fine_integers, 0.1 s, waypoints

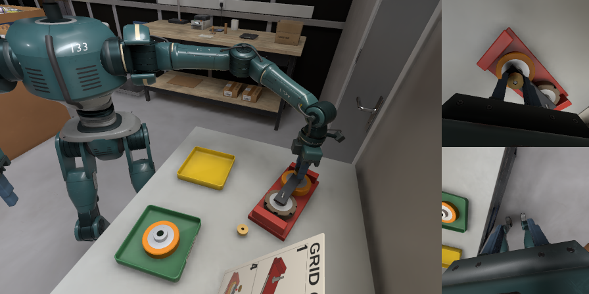R 453 -88 206, 0 -1 -100, 0 -100 1, 51. L 403 659 90, 0 0 -100, 94 -35 0, 30. Base. Camera 837 263 583, -76 22 -61, 25 97 4
45313,-8754,20643,31349,6,54,5054,40334,65897,9017,25824,17888,-65,3031,0,0,0

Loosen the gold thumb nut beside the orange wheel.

45260,-8746,20650,31430,-1,11,5054,40357,65868,9097,18494,25491,-68,30,30,-38,8
